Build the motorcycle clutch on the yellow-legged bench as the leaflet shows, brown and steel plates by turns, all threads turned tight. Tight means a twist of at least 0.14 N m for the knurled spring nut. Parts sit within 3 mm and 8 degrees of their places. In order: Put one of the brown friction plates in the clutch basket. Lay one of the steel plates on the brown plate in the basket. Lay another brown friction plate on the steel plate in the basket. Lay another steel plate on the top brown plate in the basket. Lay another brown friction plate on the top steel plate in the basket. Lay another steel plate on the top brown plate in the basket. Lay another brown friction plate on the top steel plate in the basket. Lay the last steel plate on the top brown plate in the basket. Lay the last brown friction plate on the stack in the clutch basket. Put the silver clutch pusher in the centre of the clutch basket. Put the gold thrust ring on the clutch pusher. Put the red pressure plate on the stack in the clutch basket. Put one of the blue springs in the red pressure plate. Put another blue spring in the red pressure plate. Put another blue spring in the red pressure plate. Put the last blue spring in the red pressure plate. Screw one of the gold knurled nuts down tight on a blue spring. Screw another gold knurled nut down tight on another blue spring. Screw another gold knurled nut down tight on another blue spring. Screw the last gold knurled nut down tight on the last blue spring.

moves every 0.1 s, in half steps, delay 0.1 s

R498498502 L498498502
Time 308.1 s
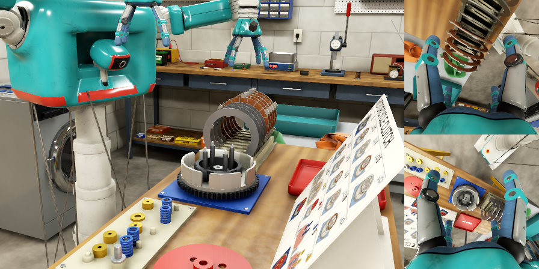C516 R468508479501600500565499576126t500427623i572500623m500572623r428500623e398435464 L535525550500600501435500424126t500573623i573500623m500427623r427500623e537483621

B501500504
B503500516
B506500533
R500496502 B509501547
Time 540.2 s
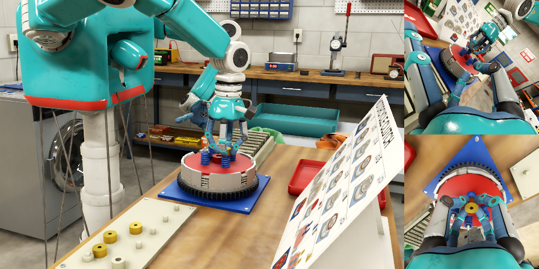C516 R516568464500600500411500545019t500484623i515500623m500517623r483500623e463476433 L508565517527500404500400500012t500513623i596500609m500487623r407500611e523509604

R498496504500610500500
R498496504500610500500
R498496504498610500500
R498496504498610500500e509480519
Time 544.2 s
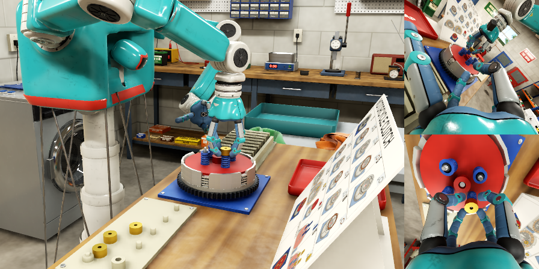C516 R516568464500600500576500436033t500477623i523500623m500523623r477500623e460485428 L508565517527500404500400500012t500513623i596500609m500487623r407500611e523509604

R498498502500398502500
R498498502500402500500t500504500i495500500m500496500r505500500
R498498500500422500500
R498496498500454500500t500504500i494500500m500495500r505500500
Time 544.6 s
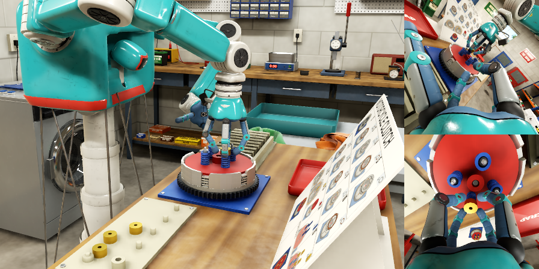C516 R516568464500600500600500500028t500480623i521500623m500521623r480500623e460486427 L508565517527500404500400500012t500513623i596500609m500487623r407500611e523509604

R498496500500500500500t500504501i494500500m500495500r505500500
R498496502500544500500t500504501i494500500m500495501r506500500
R498498502500578500500t500505500i496500499m500495500r501500499e502492504
R498498502500598500500t500503498i494500497m500495497r507500497
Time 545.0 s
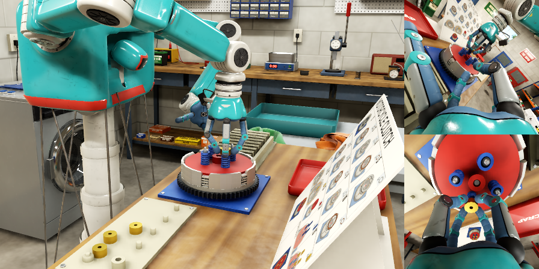C516 R516568464500600500597500474021t500483624i517500624m500517624r482500624e460485428 L508565517527500404500400500012t500513623i596500609m500487623r407500611e523509604

R498498502500606500500t500508495i488500493m500488493r514500493
R498498500498608500500t500512493i482500490m500482489r520500489
R498496500498606498500i482500490m500481490r520500489e504490506
R498496502498606498500t500508496i486500493m500486493r516500492
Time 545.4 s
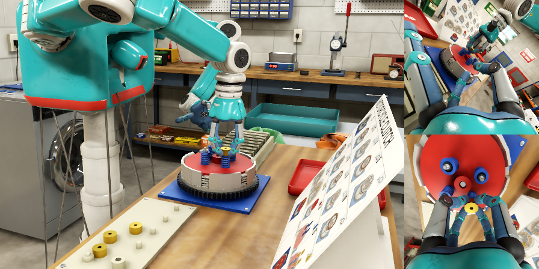C516 R516569464500600500549500413019t500484623i515500623m500516623r483500623e461484429 L509565517527500404500400500012t500513623i596500609m500487623r407500611e523509605

R498496502500606498500t500507497i488500494m500487494r514500494
R498494502500608498500t500508496i486500493m500486493r515500493e502488506
R498494502500608500500t500509495i484500492m500484491r517500491
R498496502500606500500t500507496i487500494m500487493r514500493
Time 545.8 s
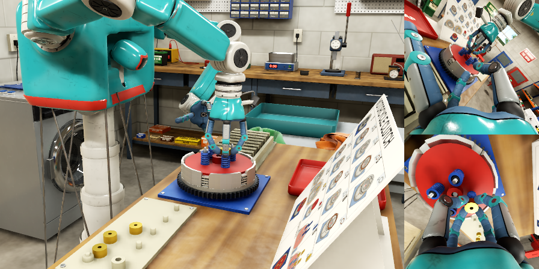C516 R516569464500600500470500404019t500484622i516500623m500517623r483500623e461482430 L508565517527500404500400500012t500513623i596500609m500487623r407500611e523509604

R496496502500606498500t500508496i486500493m500486492r515500492e505486508
R496494502498606498500t500509496i484500492m500484492r517500492
R498496502498606500500t500511495i482500491m500482491r518500491
R498496502500606500500i482500490r518500490
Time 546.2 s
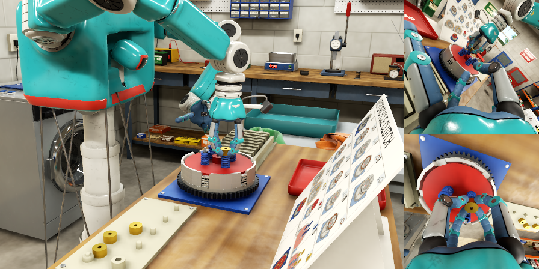C516 R516569464500600499411500455019t500484622i516500623m500517623r483500623e462479431 L509565517527500404500400500012t500513623i596500609m500487623r407500611e523509604

R498494502500608498500m500482490
R498494504500608500500e505482512
R498494504500606500500t500509495i484501492m500484492r516501492
R498494504498606500500t500511495i482501491m500483491r518501491
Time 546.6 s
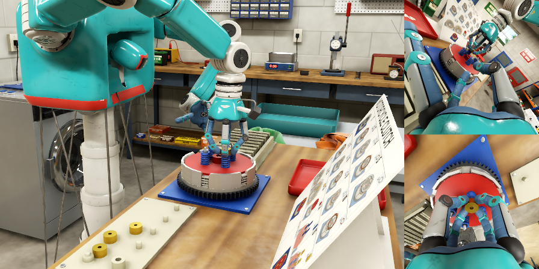C516 R516569464500600500406500533019t500484623i516500623m500516623r484500623e463476433 L508565517527500404500400500012t500513623i596500609m500487623r407500611e523509604

R498494504498606500500t500511494i482501490
R498494504500606498500i482501490r518501490
R498494504500608498500i482501490r518501490
R498494504500608500500
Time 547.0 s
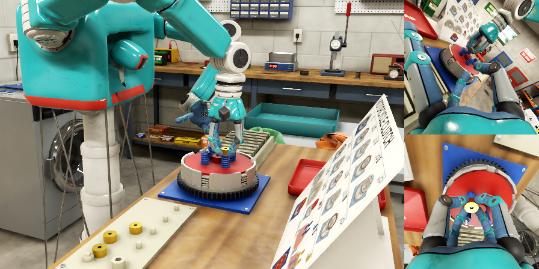C516 R516569465500600500458500591020t500482623i516500623m500515622r484500623e463474435 L508565517527500404500400500012t500513623i596500609m500487623r407500611e523509604

R498496500498608500500e507480517
R498496500498604500500
R498496500500592500500
R498496498500572500500t500514493m500487493r517500491
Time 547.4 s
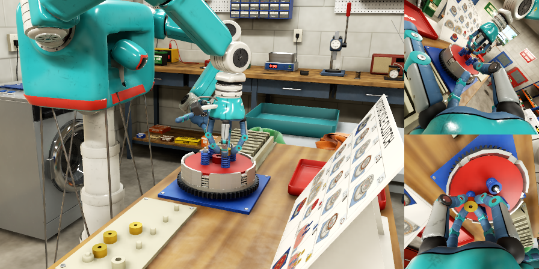C516 R516568465500600500532500595019t500482623i516500623m500514622r484500623e465470438 L509565517527500404500400500012t500513623i596500609m500487623r407500611e523509604

R498496500500540500500
hold
hold
R496496500500504500500t500512494i483500491m500487493r515500492
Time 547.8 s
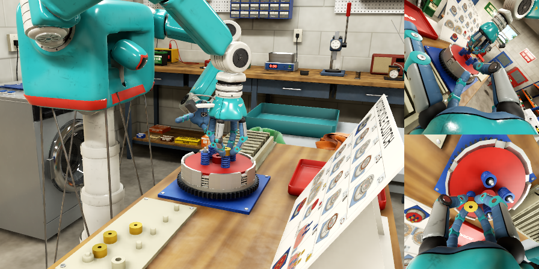C516 R516568465500600500547500588020t500482623i516500623m500515622r484500623e465470439 L508565517527500404500400500012t500513623i596500609m500487623r407500611e523509604

R496496500500506500500t500506498i492500497m500494497r507500497
Rt500499500i501500500m500501500r499500500
Rt500498500i502500500m500502500r499500500
Rt500497500i503500500m500503500r498500500
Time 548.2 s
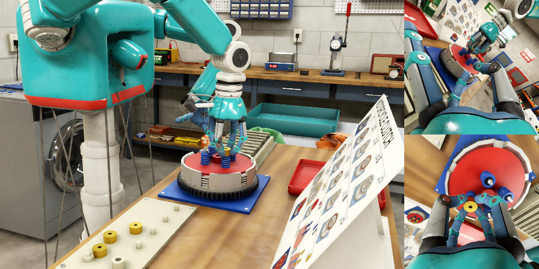C516 R516568465500600500549500587023t500480624i517500623m500516622r481500623e465469439 L508565517527500404500400500012t500513623i596500609m500487623r407500611e523509604

R498492500t500497500i504500500m500503500r497500500
R498472500t500497500i506500500m500505500r495500499
R496452498500492498500m500505501
R483446483500466498500r497500500
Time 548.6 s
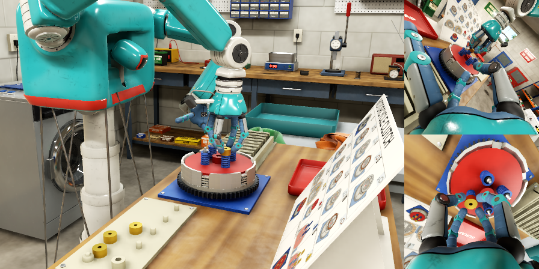C516 R516563464500600500547500588031t500477623i522500623m500521623r478500623e463466438 L508565517527500404500400500012t500513623i596500609m500487623r407500611e523509604

R465452465500440500500
R452474447500424500500m500502500
R445498440500414500500m500501500
R441508438500410500500
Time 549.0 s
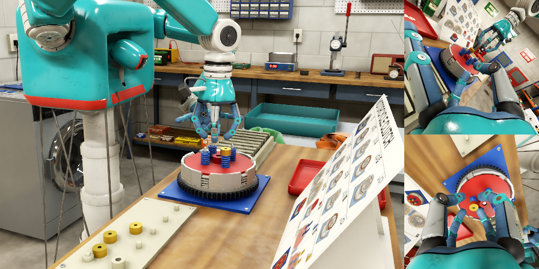C516 R506558454500600500495500600034t500476623i524500623m500523623r476500623e451465428 L508565517527500404500400500012t500513623i596500609m500487623r407500611e523509604

R441508438500408500500e436510455
R439508438500408502500
R441508438500408502500
R441508436500410500500
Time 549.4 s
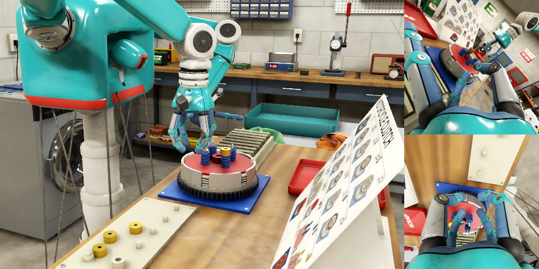C516 R494560440500600500432500574034t500476623i524500623m500523623r476500623e436468418 L508565517527500404500400500012t500513623i596500609m500487623r407500611e523509604

R441508436500410500500
R441510438500408500500
R443514442502408500500
R448524444502408500500
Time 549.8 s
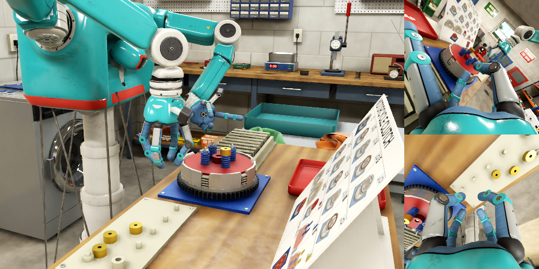C516 R481563426500600500401500514034t500476623i524500623m500523623r476500623e420472412 L508565517527500404500400500012t500513623i596500609m500487623r407500611e523509604

R452538447500412500500
R459558455498430500500
R465570465500452500500
R478558478500476500500
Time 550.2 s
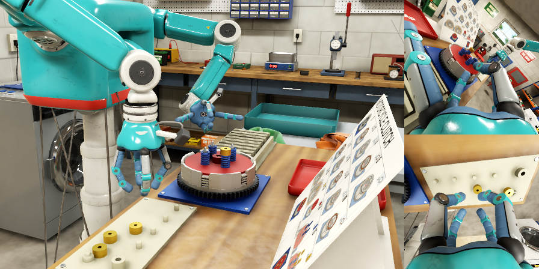C516 R472575416500600500407500462034t500476623i524500623m500523623r476500623e415478410 L508565517527500404500400500012t500513623i596500609m500487623r407500611e523509604

R489536487
R494516494
R496504498500500500500
hold
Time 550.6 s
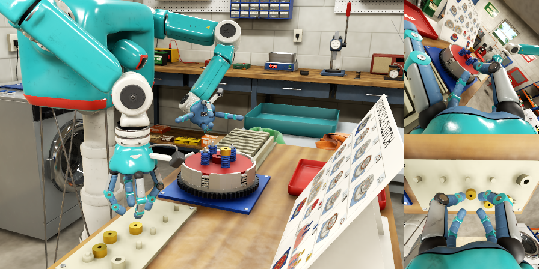C516 R471581414500600500409500459034t500476623i524500623m500523623r476500623e416480409 L508565517527500404500400500012t500513623i596500609m500487623r407500611e523509604

hold
hold
R498512500
R498528500e512522497
R498534500e514524497
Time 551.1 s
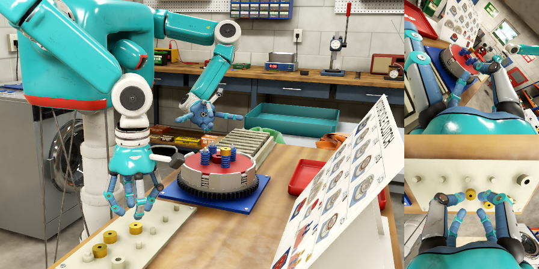C516 R471583414500600500409500459034t500476623i524500623m500523623r476500623e417482409 L508565517527500404500400500012t500513623i596500609m500487623r407500611e523509604

R500530498e510520497
R500524498e514514499
R498520500t500505500i495500500m500496500r504500500
R498510500t500506500m500495500r505500500
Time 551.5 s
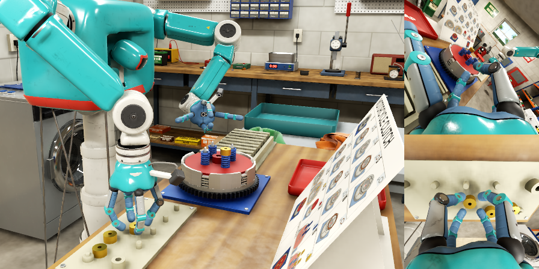C516 R471590414500600500409500459034t500476623i524500623m500523623r476500623e420485409 L508564517527500404500400500012t500513623i596500609m500487623r407500611e523509604

Rt500506500i494500500m500495500r505500500
Rt500505500i494500500m500495500r505500500
Rm500495500r505500500
Rt500504498i495500498m500495498r505500498
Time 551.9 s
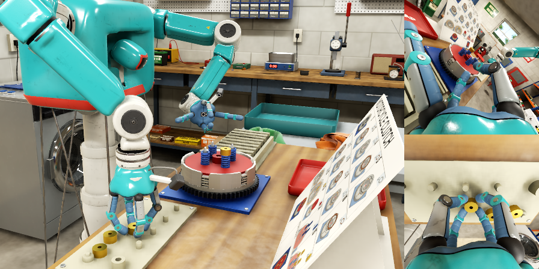C516 R471591414500600500409500459022t500483624i517500624m500518624r481500624e420485409 L508565517527500404500400500012t500513623i596500609m500487623r407500611e523509604

Rt500507496i491500495m500490495r510500495
Rt500509495i488500493m500487493r512500493
R498494502t500507496i491500495m500490495r510500495
R498476502m500490495
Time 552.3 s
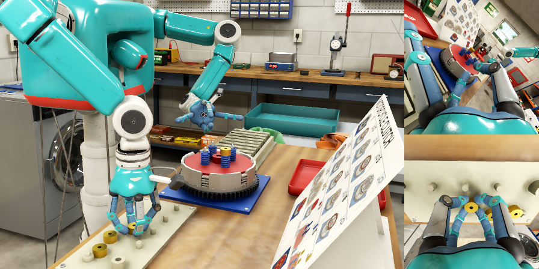C516 R471591414500600500409500459020t500484623i516500622m500517623r482500623e420485409 L508565517527500404500400500012t500513623i596500609m500487623r407500611e523509604

R500450500
R498422500500496500500t500507497
R500404504500488500500
R509404511500462500500
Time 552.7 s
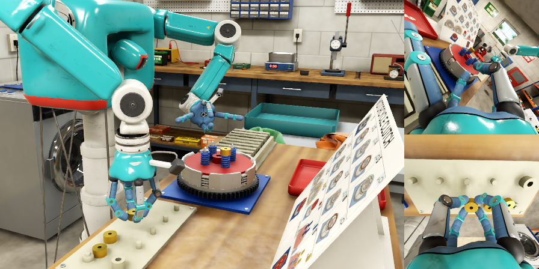C516 R471578414500600500410500457020t500484623i516500622m500517623r482500623e412479409 L508565517527500404500400500012t500513623i596500609m500487623r407500611e523509604

R516416521500436500500t500509496i490500495m500488494r512500494
R522438530500420500500t500507496i492500496m500490495r510500495
R529460538502416502500t500508496i491500496m500489495r511500495e522488504
R538478547502414502500t500509496i489500495m500487494r512500494e547490507
